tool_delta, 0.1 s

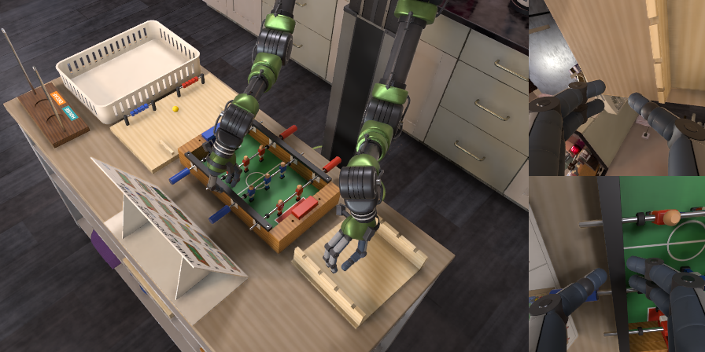R -106 1091 828, 4 100 2, 72 -4 69, 22, tips 0 -20 145, 12 19 147, -12 20 147. L 194 1007 521, -36 81 -47, 84 50 22, 25, tips 0 21 145, 12 -21 147, -12 -21 146. Base. Camera 2056, 1 78 62, 100 -1 0

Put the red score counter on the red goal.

R515509474500500505501t500500500i500500500m500500500 L500500500500500500501t500500500i500499500m500499501 B500500500
